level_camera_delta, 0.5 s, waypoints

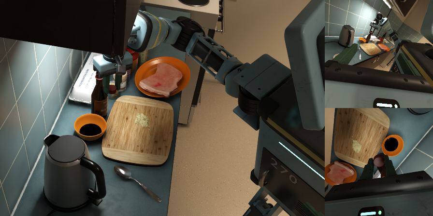R -70 778 915, 0 100 -1, -83 -1 -56, 28. L 306 615 364, -50 7 87, 83 -27 49, 110. Camera 992, 8 68 73, 99 -12 0

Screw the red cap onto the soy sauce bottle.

R469473562500401500473 L500500500
